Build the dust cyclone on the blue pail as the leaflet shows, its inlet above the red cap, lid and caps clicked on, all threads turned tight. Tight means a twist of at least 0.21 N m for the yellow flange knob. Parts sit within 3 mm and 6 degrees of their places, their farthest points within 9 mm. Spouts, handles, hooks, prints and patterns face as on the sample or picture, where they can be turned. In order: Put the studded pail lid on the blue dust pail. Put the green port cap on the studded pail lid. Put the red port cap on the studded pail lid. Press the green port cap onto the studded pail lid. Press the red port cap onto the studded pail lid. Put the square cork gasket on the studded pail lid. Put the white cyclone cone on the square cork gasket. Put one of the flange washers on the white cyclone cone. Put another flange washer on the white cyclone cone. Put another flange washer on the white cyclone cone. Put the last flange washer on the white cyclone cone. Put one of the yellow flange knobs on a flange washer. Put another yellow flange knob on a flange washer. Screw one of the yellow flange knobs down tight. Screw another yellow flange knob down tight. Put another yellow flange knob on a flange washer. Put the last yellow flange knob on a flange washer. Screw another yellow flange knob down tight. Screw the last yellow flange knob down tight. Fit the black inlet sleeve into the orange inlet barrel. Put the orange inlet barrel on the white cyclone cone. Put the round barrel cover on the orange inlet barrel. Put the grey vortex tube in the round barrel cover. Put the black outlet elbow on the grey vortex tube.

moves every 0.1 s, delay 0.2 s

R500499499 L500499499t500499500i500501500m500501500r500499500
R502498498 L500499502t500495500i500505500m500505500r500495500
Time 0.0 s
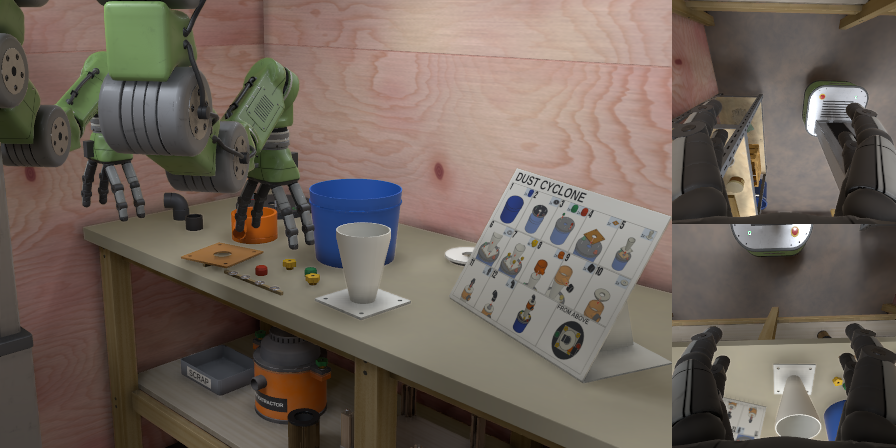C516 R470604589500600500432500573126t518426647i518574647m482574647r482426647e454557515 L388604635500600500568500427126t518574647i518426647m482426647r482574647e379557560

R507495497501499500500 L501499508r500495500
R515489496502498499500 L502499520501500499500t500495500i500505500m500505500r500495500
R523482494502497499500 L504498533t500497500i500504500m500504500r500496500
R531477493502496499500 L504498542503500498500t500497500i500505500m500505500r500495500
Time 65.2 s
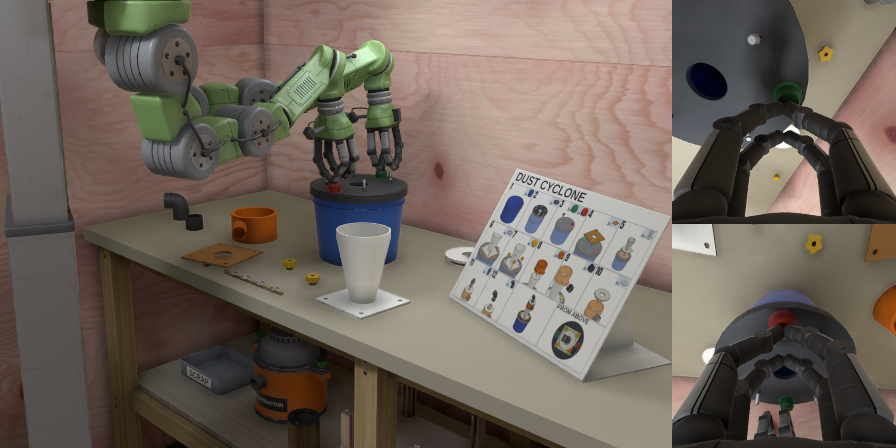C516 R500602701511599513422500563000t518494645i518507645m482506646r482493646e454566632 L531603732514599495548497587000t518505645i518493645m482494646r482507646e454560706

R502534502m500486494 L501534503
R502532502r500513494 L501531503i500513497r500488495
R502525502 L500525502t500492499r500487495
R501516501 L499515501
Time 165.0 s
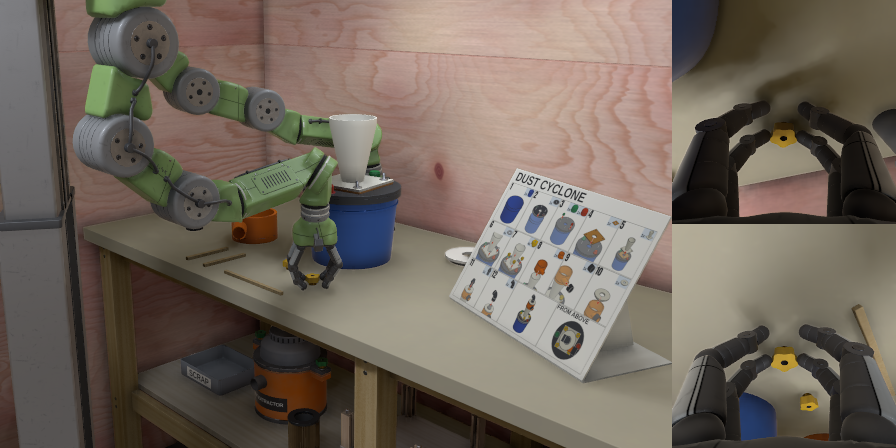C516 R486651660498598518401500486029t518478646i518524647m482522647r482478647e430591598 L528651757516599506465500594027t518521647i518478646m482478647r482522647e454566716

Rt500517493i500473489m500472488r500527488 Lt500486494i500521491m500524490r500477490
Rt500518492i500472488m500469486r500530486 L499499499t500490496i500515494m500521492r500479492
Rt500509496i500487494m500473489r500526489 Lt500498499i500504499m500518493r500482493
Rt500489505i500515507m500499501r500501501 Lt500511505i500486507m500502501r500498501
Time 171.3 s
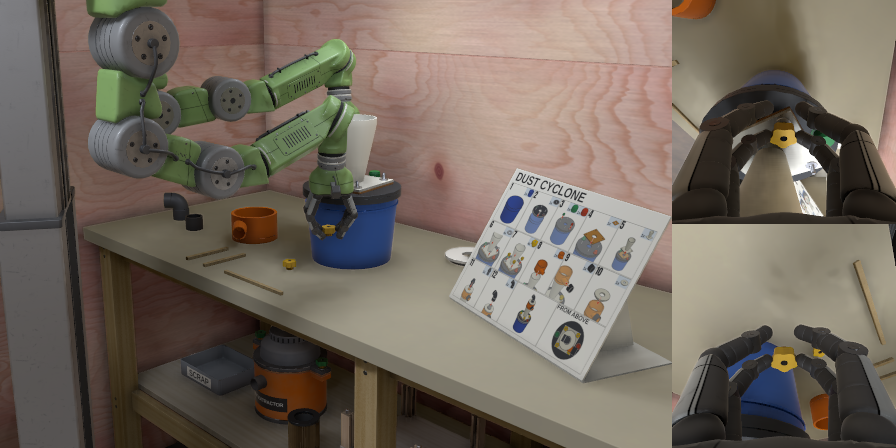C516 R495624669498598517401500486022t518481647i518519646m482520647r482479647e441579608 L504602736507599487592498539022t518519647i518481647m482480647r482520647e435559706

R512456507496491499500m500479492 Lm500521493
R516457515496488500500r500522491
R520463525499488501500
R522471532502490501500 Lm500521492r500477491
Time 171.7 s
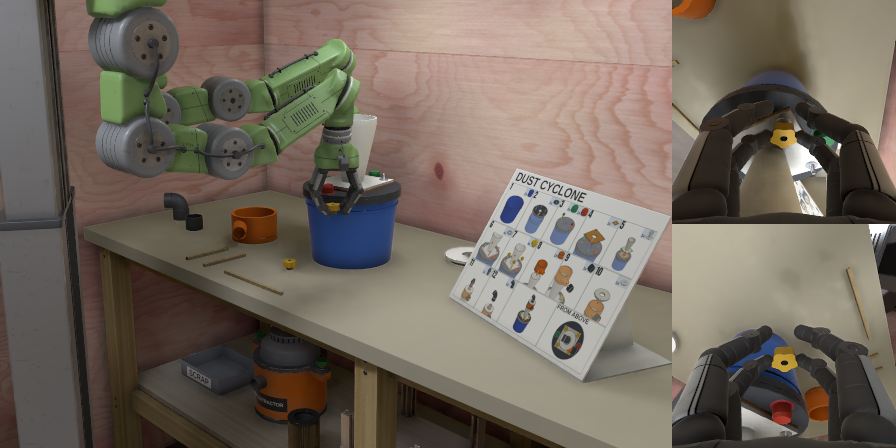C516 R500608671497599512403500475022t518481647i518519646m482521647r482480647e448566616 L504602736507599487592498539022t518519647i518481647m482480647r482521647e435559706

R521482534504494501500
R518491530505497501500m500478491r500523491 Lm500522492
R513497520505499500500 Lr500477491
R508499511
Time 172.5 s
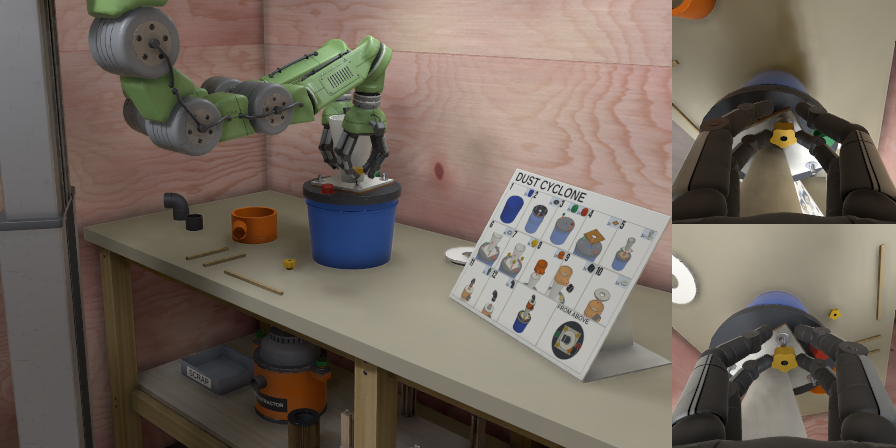C516 R512597690493598516407499462022t518481647i518519646m482521647r482480647e462555629 L504602736507599487592498539022t518519647i518481647m482480647r482520647e435559706

Rm500476490r500524490
Lr500475490
hold
hold
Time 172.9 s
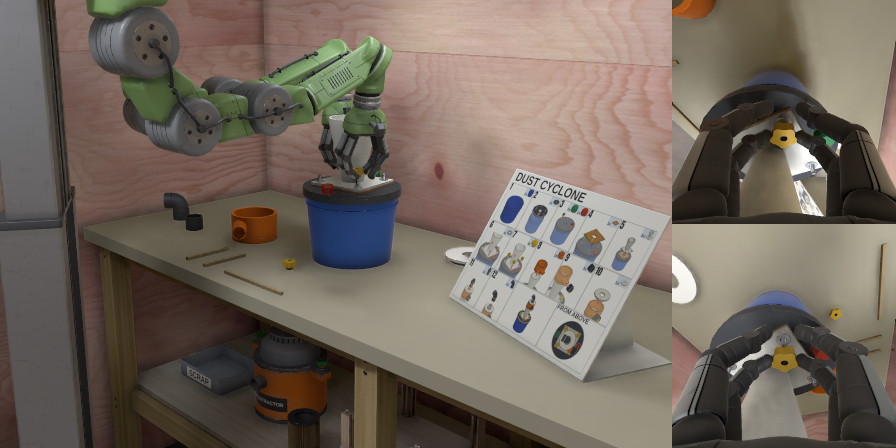C516 R512598690493598517407500462022t518481647i518519646m482520647r482480647e462555629 L504602736507599487592498539022t518519647i518481647m482480647r482520647e435559706

R500500499499500501500
R500502499m500475490r500525490 Lm500524491
R500503499 Lr500474490
R499504498
R499504498m500475489 Lm500524490r500474489
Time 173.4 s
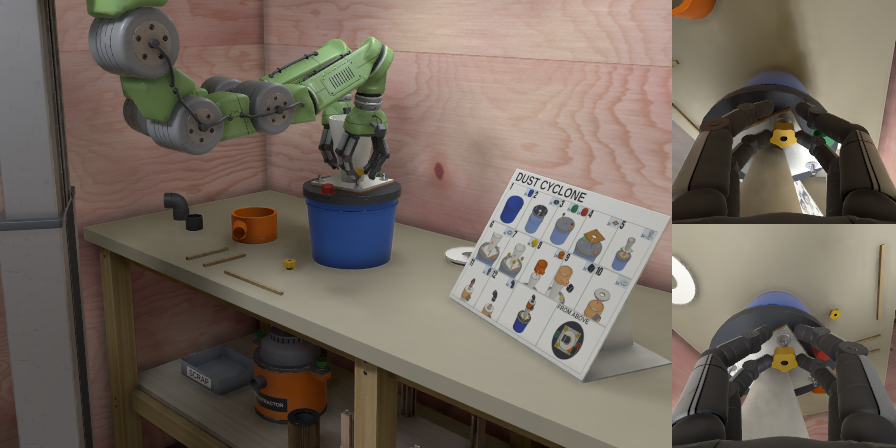C516 R513598690492598516407498462022t518481647i518519646m482520647r482480647e462555629 L504602736507599487592498539022t518519647i518481647m482480647r482520647e435559706

R499504498
R499504499m500474489r500525489
R499504499 Lm500525490
R499504499r500526489 Lr500473489
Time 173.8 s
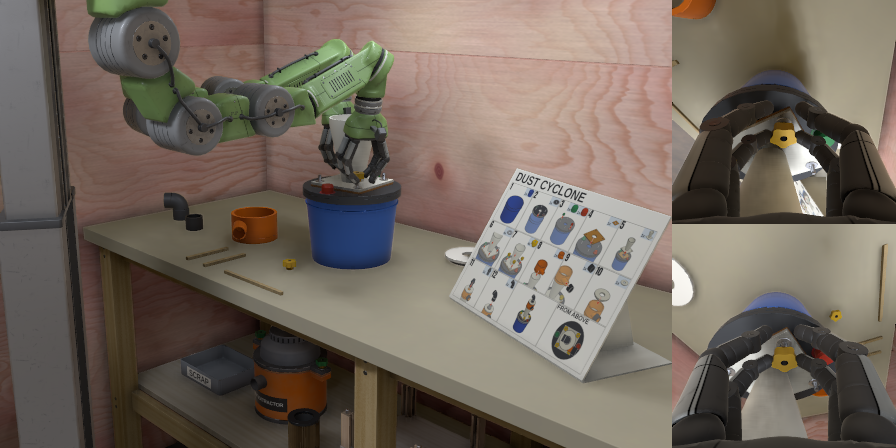C516 R513601690492598516407498462022t518481647i518519646m482520647r482480647e462556629 L504602736507599487592498539022t518519647i518481647m482480647r482520647e435559706

R499504498
hold
R499501499m500473489
Rr500526489
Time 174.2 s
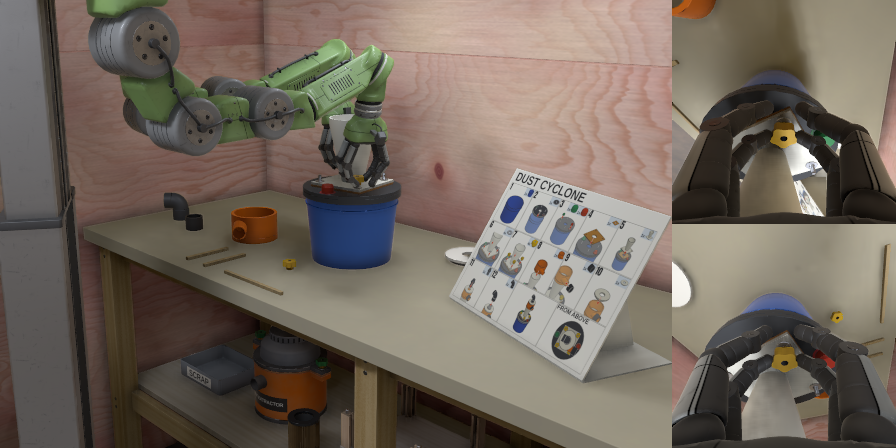C516 R513602690492598516407499462022t518481647i518519646m482520647r482480647e462557629 L504602736507599487592498539022t518519647i518481647m482480647r482520647e435559706

Lr500472488
R498501499500505500500t500501500m500487496r500512496 L500501499499505500500t500499500i500501500m500512496r500487496
R496502498502519500500t500505498i500494498m500489497r500510497 L502501500496519500500t500495499i500507498m500511497r500489497
R493503497503533500500t500510497i500488496m500485495r500514495 L504501501495531500500t500491497i500514495m500515495r500484495
R492503498502538500500t500512495i500483494m500480493r500519493 L506501500497537500500t500488495i500518493m500521492r500479492
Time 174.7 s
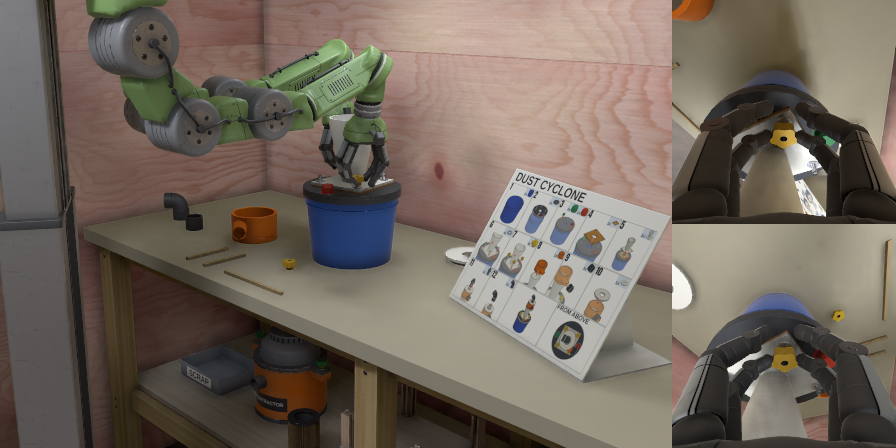C516 R512602690494598518403499474020t518482647i518518646m482521647r482480647e460559627 L505602736506598483596499528019t518518646i518482646m482480647r482521647e437558707

R492502499500538500500t500508497i500488495m500481493r500518493e486510495 L506501499499538500500t500492496i500512494m500520492r500480492
R493502500500536500500t500497500i500502500m500489496r500510496e488507498 L506501498500537500500t500503500i500498500m500511496r500489496
R494502500500532500500t500485503i500517504m500502499r500498499e490503500 L505500498500532500500t500515503i500482504m500498499r500502499
R496502500499520500500t500480503i500523505m500508500r500491500e495501501 L502500498501519500500t500520504i500476505m500492500r500509500e508498501
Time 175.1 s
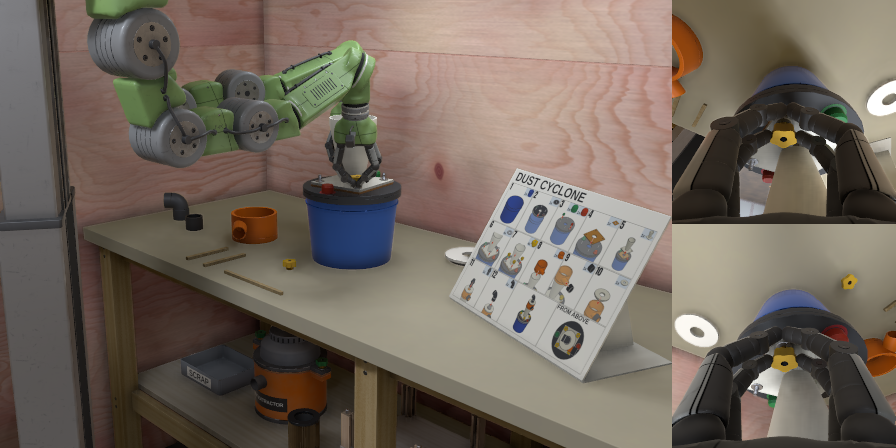C516 R510603690506598520404500529000t518491643i518506642m482521646r482480646e454563624 L507603737495598480596500473000t518509643i518495641m482479647r482520646e445555711

R499501499499502501500i500520504m500509501r500490501 L499500499501502500500i500480504m500491500r500510500
R503500498500477501500m500508501 L495499500500477499500m500492500
R506498497500459500500m500504500r500497500 L492498500500458499500m500496500r500503500
R507499497501452500500t500499501m500501500 L490498499500452500500m500499500
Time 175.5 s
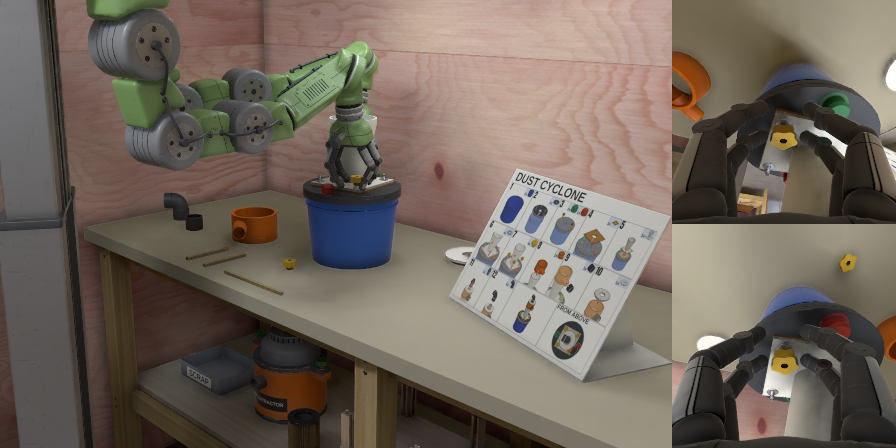C516 R509603690507598519407499538038t518472646i518527647m482528647r482472647e452563625 L508603737492598481593500464038t518528647i518474646m482472646r482528646e447555711

R507499499501452500500 L490499497500452500500i500499500
R507499501500452500500m500499500 L491499496500452500500
R507499502500452500500t500504500i500496500m500496500r500504500 L492499495500452500500t500496500i500504500m500504500r500497500
R506499504501451499500t500509500i500490500m500490500r500509501 L492499494499452500500t500490500i500510500m500509500r500491500
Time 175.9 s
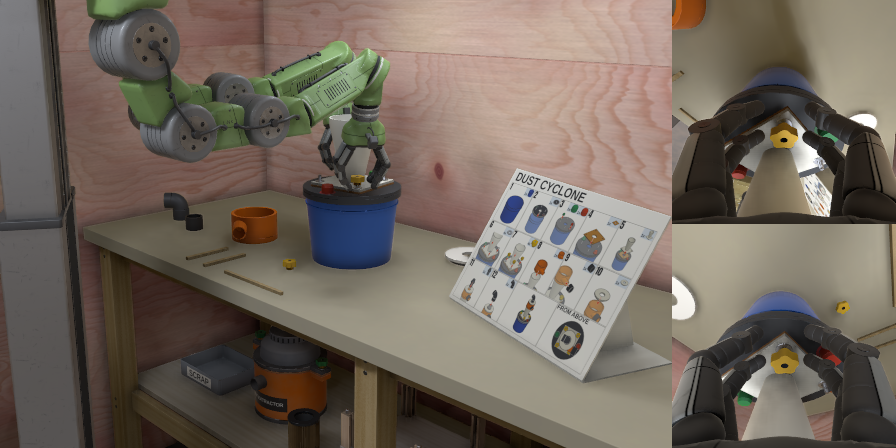C516 R513603690491598518409499460043t518471647i518530647m482530647r482470646e462558628 L504603736509598482590499543042t518529647i518471646m482470646r482530646e434558707

R504499503501463499500t500511500i500488500m500488500r500511501 L494500494499464500500t500488500i500512500m500512500r500489500
R499499498501501499500t500505499i500494499m500494499r500506499e506493506 L499499499500501501500t500495500i500505500r500490500e505506503
R494499494501534499500t500513495i500482493m500481493r500518493e488515488 L504499503500534501500t500496500i500505500m500505500r500495500e511503508
R492499493500547499500t500519491i500473487m500470486r500528486e480523484 L507500504500547500500t500497499i500503499m500504499r500496499e525493517
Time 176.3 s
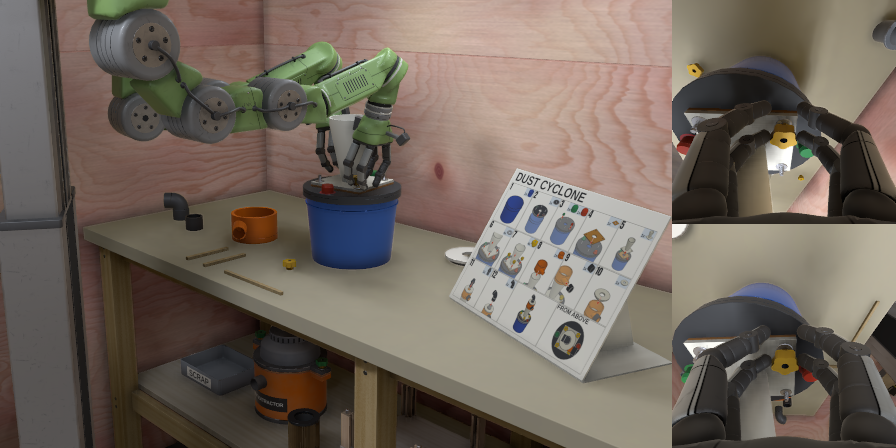C516 R514603691484598513433499426023t518481647i518520647m482523647r482479647e467553632 L502603735516598487565500576022t518519647i518481647m482479647r482523647e429561703

R491499495500549500500t500518492i500475488m500470486r500529487e480517487 L507499502500549500500t500492497i500511496m500511496r500489496e526491515
R491499497500549500500t500508496i500488494m500473488r500527488e480511490 L507499501500549500500t500489495i500516493m500518493r500482493e526492512
R490498498500549500500t500504498i500493497m500474489r500525489e482509492 L507499500501549500500t500492496i500513494m500517493r500484493e526493509
R490498500500549500500t500497501i500502501m500483494r500516494e483506495 L508499498501548500500t500501500i500500499m500510496r500490497e524494506
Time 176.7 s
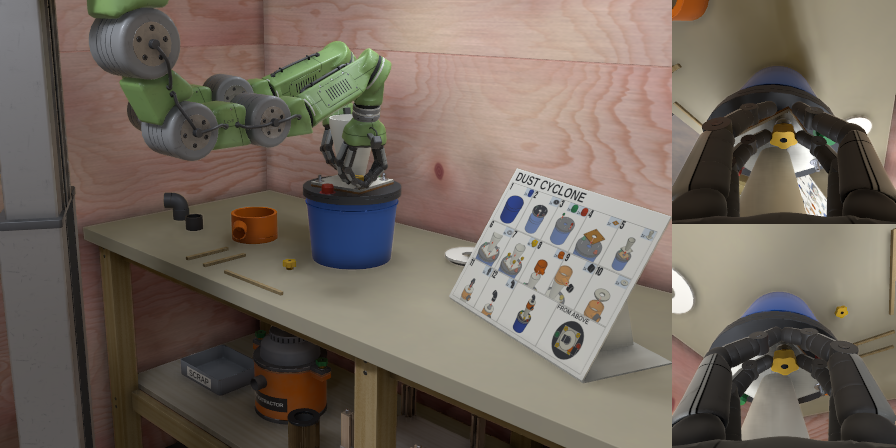C516 R512603690496598520402500479000t518492641i518504640m482521646r482480646e460560627 L505603737505598479597500523010t518513645i518487644m482479647r482521647e436558708

R493498501500537500500t500489504i500513505m500495499r500505499e489502498 L505498497501536499500t500510503i500489504m500503499r500497499e518496503
R499498499500500500500t500480505i500525507m500507501r500492501e503498500 L499498498500500499500t500518504i500478506m500493501r500507501e500501500
R505499498500467501500t500481503i500524505m500509500r500490500e515496503 L493499500500467499500t500517502i500479504m500491500r500510500e486505498
R507499498501453501500t500488501m500510500r500490500 L490499499500453500500t500512501i500486502m500491500r500510500e478507495
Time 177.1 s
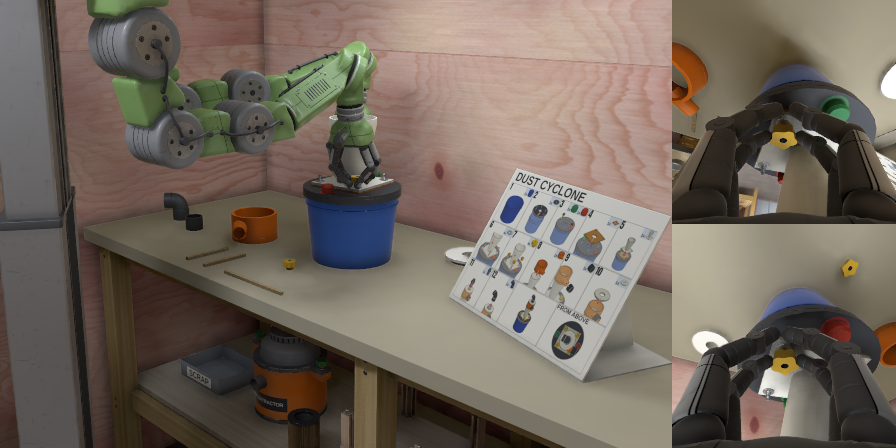C516 R510603690506598519405500530016t518482645i518514644m482522647r482478647e453563625 L507603736494598480596500472017t518518645i518485645m482477647r482522646e445556711

R508500499501451500500m500505500r500495500 L490499498500451500500m500495500r500505500e477508492
R508499500500451500500i500502500 L491499497500451500500m500499500r500501500
R507499502500451500500t500503500i500496500m500495500r500504500 L491499495500452500500t500496500i500504500m500505500r500496500
R506499504501451500500t500509500i500490500m500490500r500510500 L492499493500452500500t500490500i500510500m500510500r500490500
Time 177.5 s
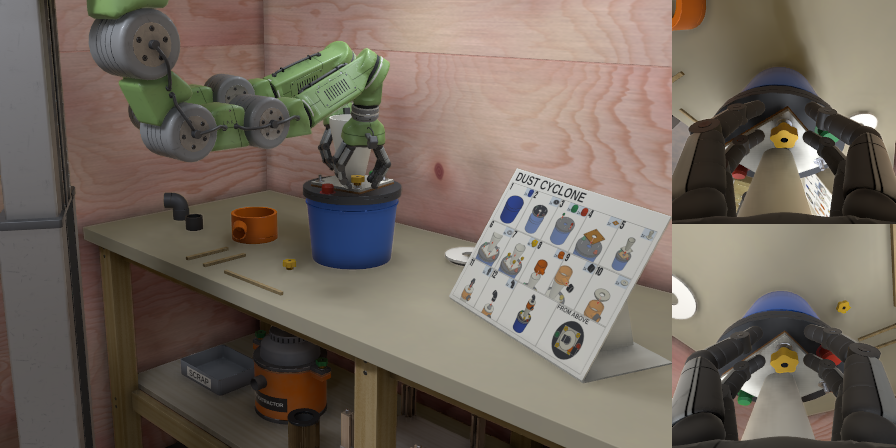C516 R512603690493598519405499468044t518470646i518530646m482530647r482470647e460561627 L504603736508598481594499534042t518530646i518471646m482470647r482530646e437558708

R503500502501464500500t500511500i500488500m500488500r500512500 L494500494499464500500t500489500i500511500m500512500r500488500
R498499498501501499500t500502501i500498500m500498500r500502500 L499499499499500500500t500499500i500502500m500503500r500498500
R494499494500534499500t500507498i500489496m500487496r500512496 L504499503500533500500t500493498i500512496m500513496r500488496
R492499493500547499500t500515494i500478490m500475489r500524490 L506499503500547500500t500485493i500523489m500524489r500475489
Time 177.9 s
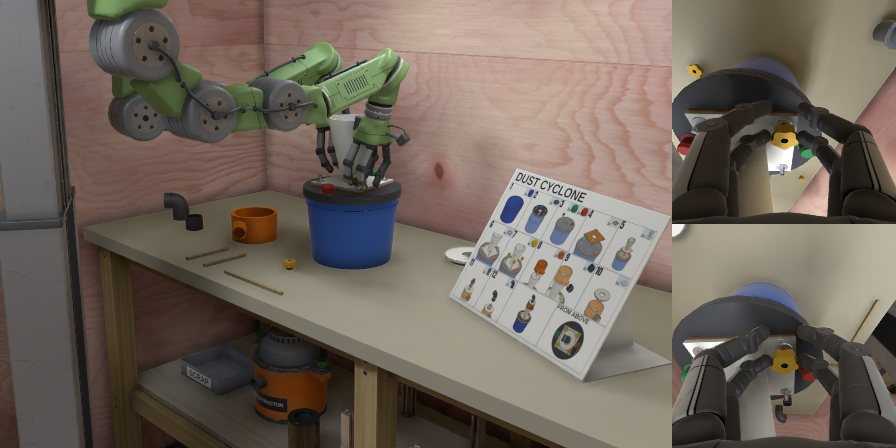C516 R514603692483598513437499422026t518479646i518521646m482522647r482478647e468554633 L502603735517598488561499579024t518520646i518480647m482479647r482523647e428561702

R492499495500549500500t500524488i500466482m500464481r500536481 L507499502500549500500t500476489i500533482m500535481r500464482
R491499497500549500500t500518491i500475487 L507498501501549500500t500483491i500524487m500534482r500466483
R491499498500548500500t500509495i500486492m500466483r500533483 L508498500501549500500t500491495i500513493m500532484r500468484
R490498499500548500500t500500499i500498499m500477490r500523490 L508498498501549500500t500499499i500502499m500521491r500478491
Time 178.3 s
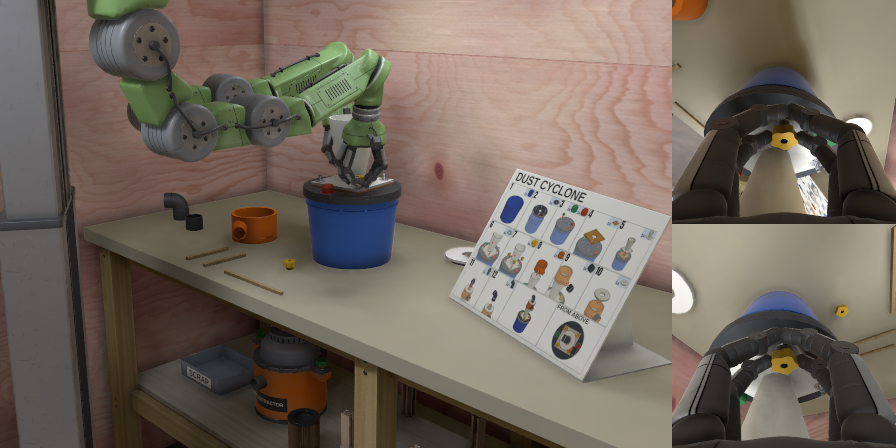C516 R511604690498598520401500488000t518492641i518502638m482520646r482480646e458561626 L505603737503598479599500514000t518508641i518498638m482481646r482521646e439557709

R492498500500542500500t500488503i500515506m500495498r500505498 L506498497500542499500t500512504i500485506m500504499r500495499
R495498500500524500500t500481505i500525508m500505501r500495501 L503498497500523499500t500519505i500475508m500494501r500505501
R497498499500508500500m500506501r500493501 L500498498500507499500i500476507m500493501r500506501
Rm500506501r500494501 Lt500509502i500485503m500494500r500506501
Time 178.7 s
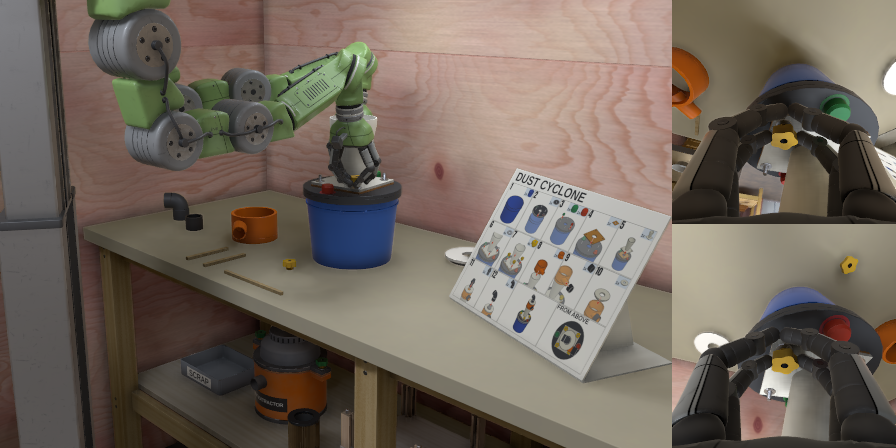C516 R509603690509598519409500542006t518485643i518508641m482522646r482479646e452563624 L508603736491598481591500459006t518514643i518492641m482479646r482522646e446555711

R499500498t500498501m500503500 L498499499r500503500
Rr500499500 Li500499500m500499500
Lr500499500
Rt500501500r500501500 Lt500499500m500501500
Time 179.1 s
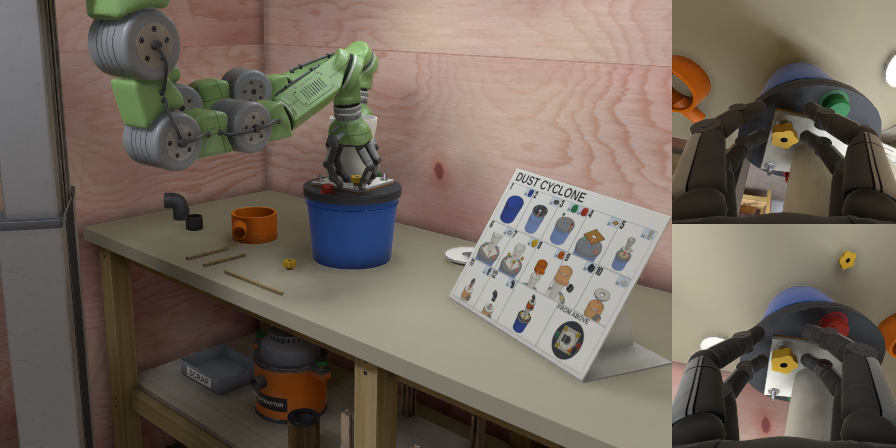C516 R509603690509598518411500545038t518473647i518527646m482527647r482473647e452563624 L508603736492598481590499457039t518527646i518473646m482473646r482527646e447555711

L498499499
L498499499
hold
hold
R503498497500480500500t500497500i500503500m500503500r500497500 L496498499501480501500t500503500i500497500m500497500r500503500
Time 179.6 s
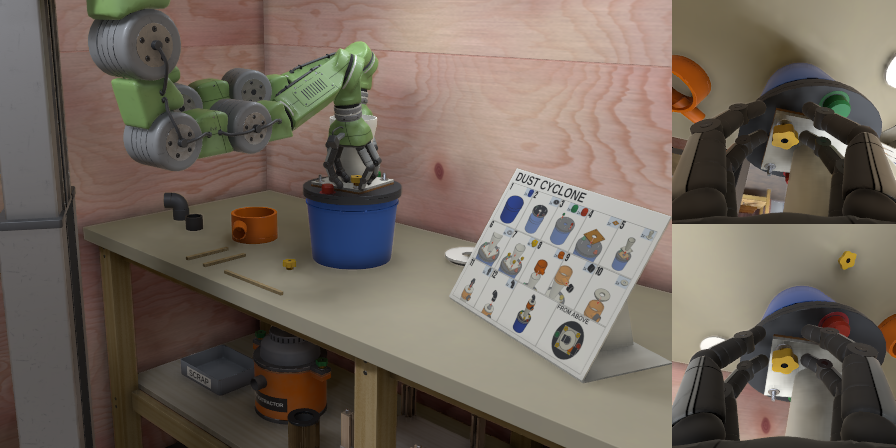C516 R509603690509598518411500545037t518474647i518527646m482527647r482473647e452563624 L508603736492598481590499457037t518526646i518473646m482473646r482526647e446555711

R506497496501460500500e508497501 L493498500501460501500e486505499
R507497497501453500500m500502500 L492498499500453500500i500498500
R508498499500452501500 L491499498500452500500
R508499501500452500500 L491499497500452500500
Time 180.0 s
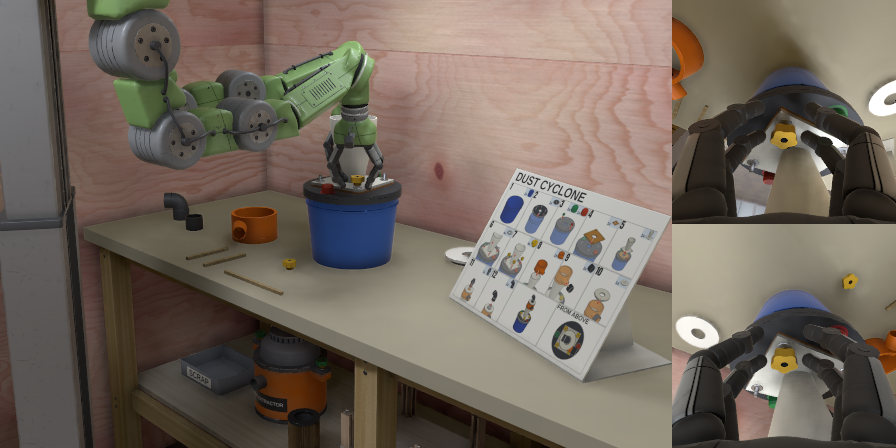C516 R511603690500598521400500499042t518471647i518529646m482529647r482471647e456561625 L506603737500598480600500503043t518529646i518471646m482471647r482529647e441557710

R507500502501452500500t500503500i500498500m500497500r500503500 L491499495500452500500t500498500i500502500m500503500r500497500
R506499503501452499500t500508500i500492500m500492500r500509500 L492499493500452500500t500492500i500508500m500508500r500491500
R504498503501458499500t500512500i500489500m500488500r500512500 L494499493500459500500t500488500i500512500m500512500r500488500
R499499499500492499500t500502500i500495500m500496500r500502499 L498499498500493500500t500498499i500504499m500504499r500496499
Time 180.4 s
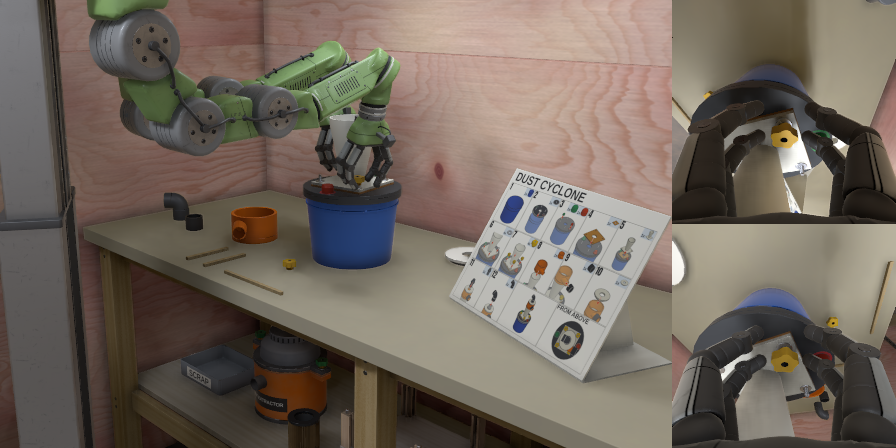C516 R514603691485598515426499433038t518474647i518527646m482527647r482473647e466554630 L503603735514598486572500569038t518527646i518473646m482473647r482526647e430560704

R495499495500529499500t500507498i500490498m500489497r500511497 L502499503500529500500t500491497i500514495m500515495r500485494
R493500494500546500500t500513494i500480492m500478490r500523490 L505499504500545501500t500484493i500525489m500526488r500472487
R492499494500549500500t500523489i500470484m500466483r500535483 L507499502500549501500t500477489i500532483m500535482r500464481
R491499496500548500500t500519491i500474486m500465482r500535482 L508498501500549500500t500484492i500523488
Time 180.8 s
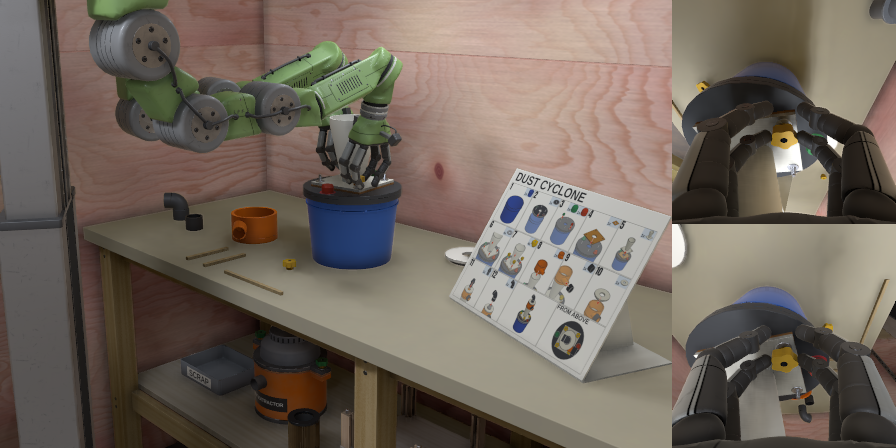C516 R513603690488598517417500444021t518481646i518518645m482522647r482478646e465555630 L503603736512598484581500559018t518518645i518484644m482479646r482522646e431560705

R490498497500548500500t500510495i500486492m500467483r500533483 L507498500500549499500t500491495i500512493m500532483r500466483
R490498499500548500500t500502499i500495498m500475489r500525489 L507498498500548499500t500498499i500503499m500525489r500475489
R491498500500542500500t500492503i500508504m500489497r500511497 L506498497500541500500t500508503i500490505m500510497r500490497
R497498499500508501500t500479505i500524507m500505500r500494500 L500498498500507500500t500521505i500474508m500493501r500507501
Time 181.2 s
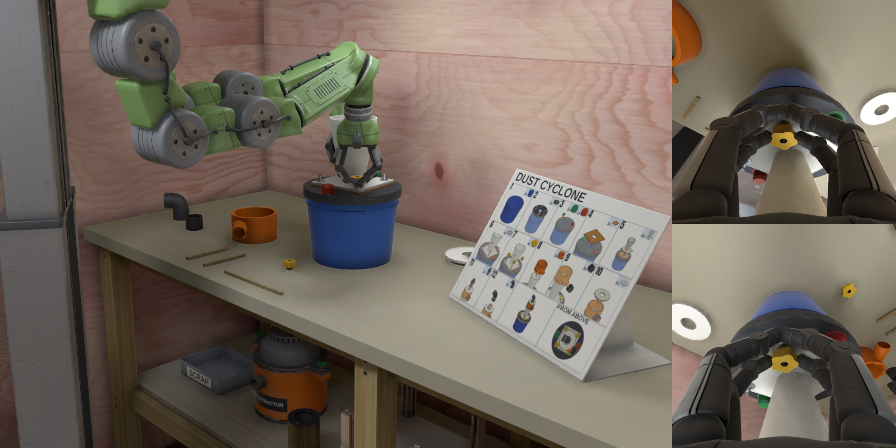C516 R510603690503598521401500513000t518493641i518504639m482521646r482480646e456560624 L507603737497598480599500489000t518508641i518498638m482480645r482520645e442556710

R504499497500472501500t500479505i500526507m500509501r500490501 L493498500500472499500t500521505i500473507m500490501r500510501
R507499498501455500500m500510500r500490500 L490498500501455499500m500490501r500510501
R508499499501452500500m500507500r500493500 L490499498500451500500t500505501m500494501r500506501
R508499500500451500500m500502500r500498500 L491500496500451500500i500497500m500498500r500502500
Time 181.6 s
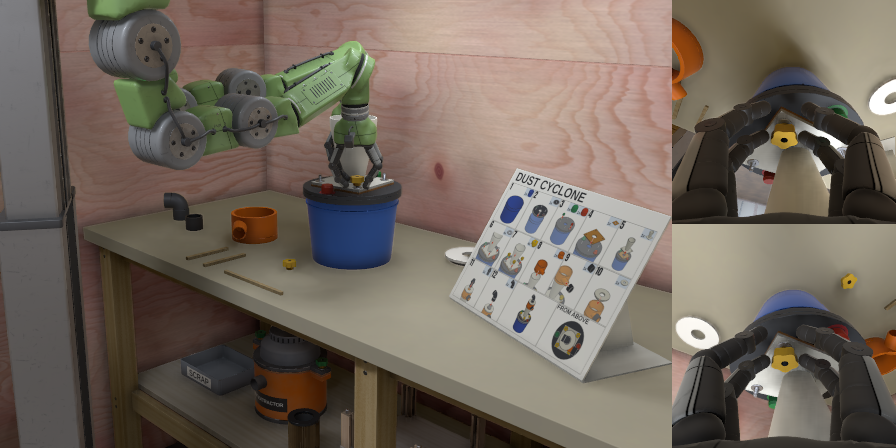C516 R511603690500598521400500500040t518471646i518527646m482528647r482472647e456560625 L506603737500598480600500502041t518529646i518472646m482472646r482528646e441556710

R508500502500451500500t500503500i500497500m500497500r500503500 L491500495500452500500t500498500i500502500m500503500r500497500
R506500504501451500500t500509500i500491500m500491500r500509500 L492499494500452500500t500492500i500509500m500509500r500491500
R504499503501459499500t500512500i500488500m500488500r500512500 L494499494500459500500t500488500i500511500m500512500r500488500
R499498499501493499500t500502500i500498500m500498500r500502500 L498499498500493500500t500492500i500508500m500508500r500492500
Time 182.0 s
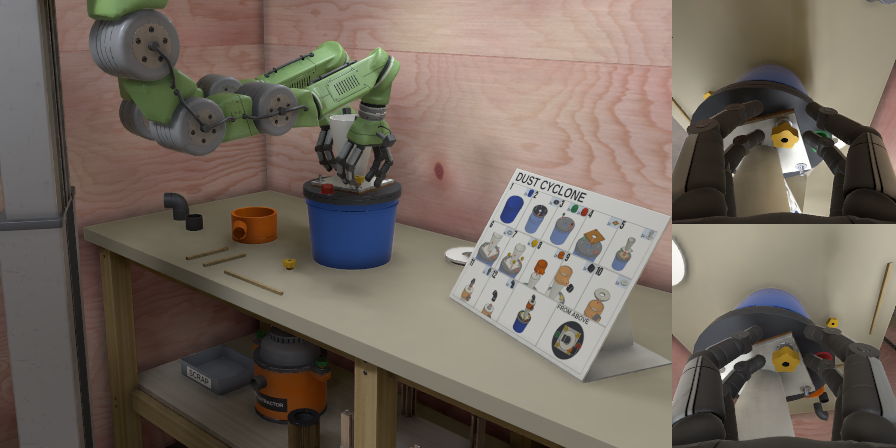C516 R514603691485598515426499433037t518473647i518527647m482528646r482472647e466553631 L503603735514598486572500569040t518528647i518472646m482472647r482528647e430559704

R495499495500528499500t500506498i500490497m500490497r500510497e497503496 L503499502500529500500t500493498i500510497m500511497r500489497e517502512
R493499493500545500500t500513494i500480491m500477491r500521491 L506499504499545501500t500487495i500520492m500522491r500477491
R491500494500549500500t500523490i500468484m500466484r500533484 L507499503500549501500t500480490i500529485m500532483r500466483
R491499496500549500500t500519490i500473485m500465482r500533482 L507499501500549500500t500485493i500522489m500531485r500468485
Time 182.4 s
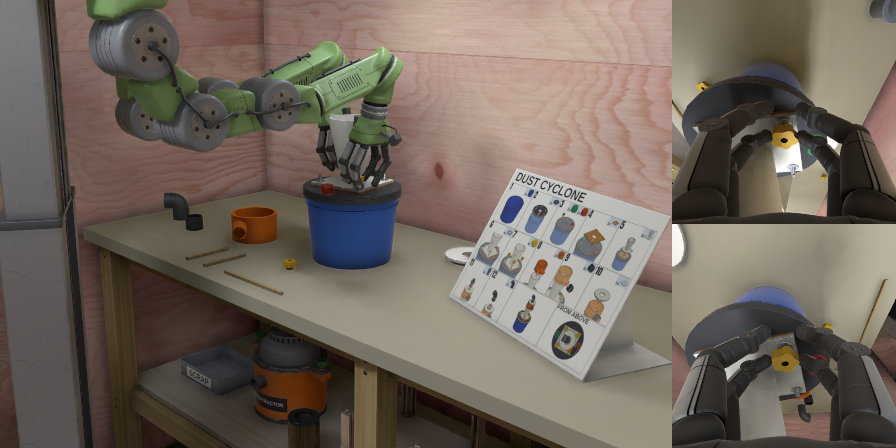C516 R514603690488598517418499443022t518481646i518518645m482523646r482479646e465553630 L504603736512598484581500558019t518518646i518483645m482479647r482522647e431559705

R490499498500549500500t500510495i500485492m500467484r500532484 L507498499500548499500t500493497i500511495m500529486r500470486
R490499500500548500500t500503498i500495498m500475489r500523490 L507498498500548499500t500499500i500502500m500522491r500478491
R491498501500541500500t500493503i500509505m500489497r500509498 L506498497500541500500t500508503i500490505m500509497r500490497
R497498499500508500500t500480505i500525508m500506501r500493501 L500498498500507500500t500519504i500476507m500494500r500505500
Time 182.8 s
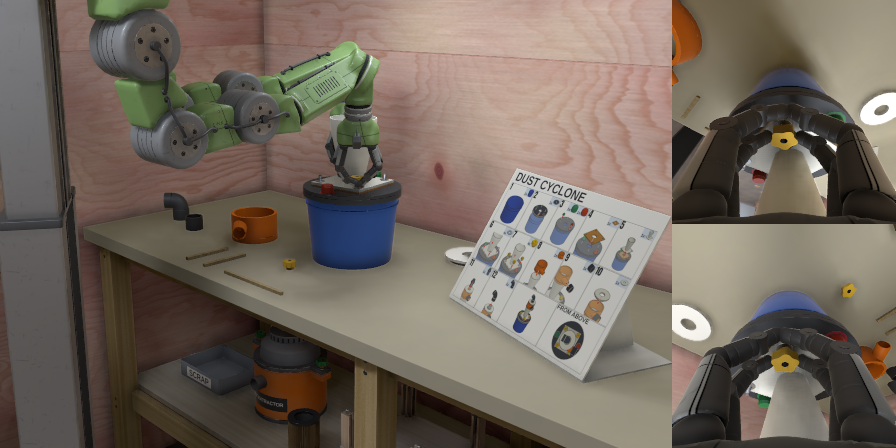C516 R510603690504598520402500522000t518492641i518503639m482521645r482480645e453559623 L507603737495598480598500480000t518509642i518497639m482480646r482521646e444555711

R504499498500472500500t500479505i500527507m500509501r500490501 L493498499501472499500t500520504i500474506m500490500r500509500
R507499498500455500500m500510501r500489501 L490499499501455499500m500490500r500510500
R508500498500451500500r500493501 L490499498500451500500i500491501m500493500
R508500500500451500500t500499500i500503500m500502500r500498500 L491499497500451500500t500501500i500497500m500498500r500502500
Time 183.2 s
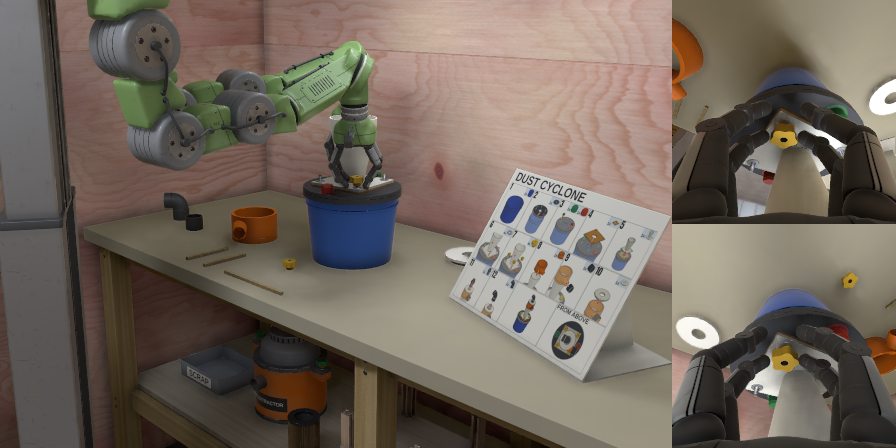C516 R511603690500598521400500500040t518471647i518527646m482528647r482472646e456558624 L506603737501598480600500503039t518528646i518473646m482472646r482528646e441556709

R508499502501452500500t500503500i500497500m500496500r500503500 L492500496500452500500t500497500i500503500m500503500r500497500
R506499504501452500500t500509500i500490500m500490500r500509500 L492500494500453500500t500491500i500509500m500509500r500491500
R504499504501458500500t500512500i500488500m500488500r500512500 L493499493500459500500t500488500i500512500m500511500r500488500
R499498499500492499500t500503500i500498500m500498500r500502500 L498499497500493500500t500496500i500507500m500508500r500492500
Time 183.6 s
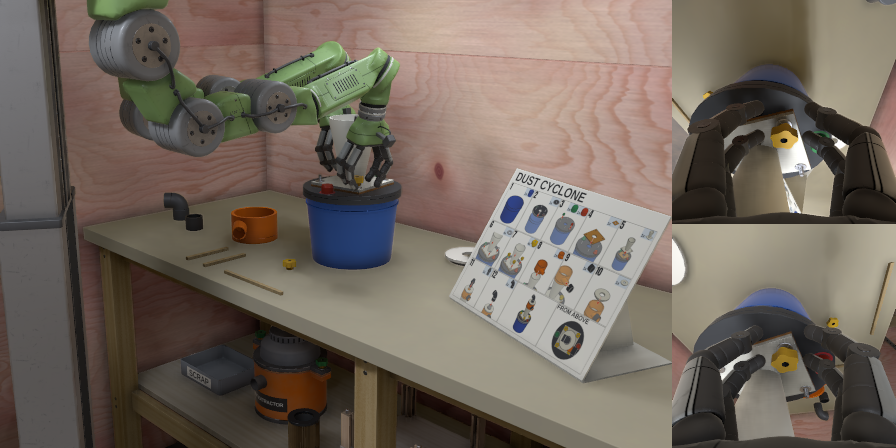C516 R514603691485598515426499433038t518473647i518527647m482527647r482472647e466552630 L503603735514598486572500569037t518526646i518473646m482472646r482527646e430559704

R495499494500529499500t500506498i500491497m500489497r500510497 L503499502499529500500t500494498i500510497m500510497r500490497
R493500493500546500500t500513494i500480491m500477490r500521491 L506499504499545501500t500487494i500520491m500520492r500478491
R492499495500549500500t500522490i500468484m500466483r500532484 L507499503500549501500t500479490i500529485m500531485r500467484
R491499497500549500500t500519491i500473486m500465482r500533483 L507498501500549500500t500483492m500531485r500467484
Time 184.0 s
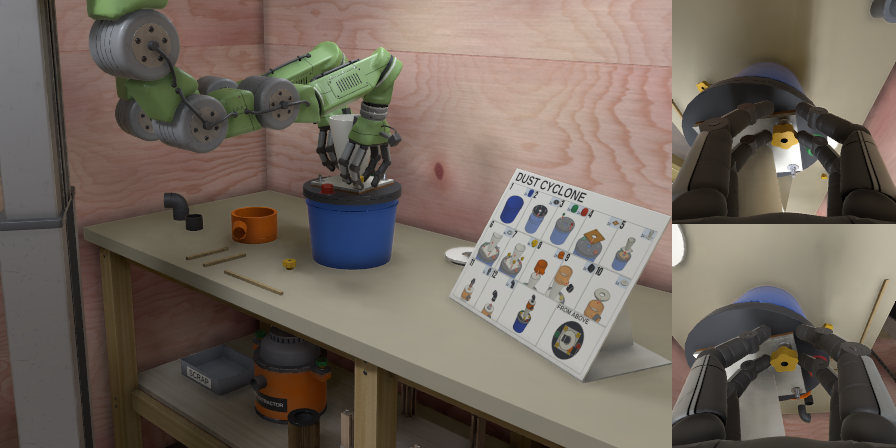C516 R513603690489598518413500451015t518484645i518514644m482521646r482479646e462554628 L504603736510598482586501551012t518515644i518487644m482479646r482522646e434558706

R490498498500549500500t500510495i500486492m500467483r500531484 L507498500500549499500t500491496i500513494m500530486r500469486
R490498499500548500500t500503498i500496498m500475489r500523490 L507498498500548499500t500498499i500503499m500522491r500477491
R491498501500545500500t500490503i500512505m500492497r500507498 L507498497500545500500t500510503i500488505m500506498r500493498
R494498500500528500500t500482505i500524508m500504501r500495501 L504498497501528500500t500519505i500477507m500495501r500504501
